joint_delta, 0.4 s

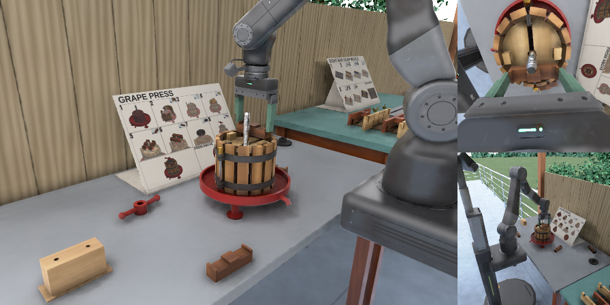R joints -21 29 102 0 49 110, 459 82 214, 0 0 -100, 100 0 0, 97. Torso joints 491. Base. Camera -105 741 440, 67 -67 -34, -70 -71 2

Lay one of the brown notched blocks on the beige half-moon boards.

R498509505500486502490 B500500500
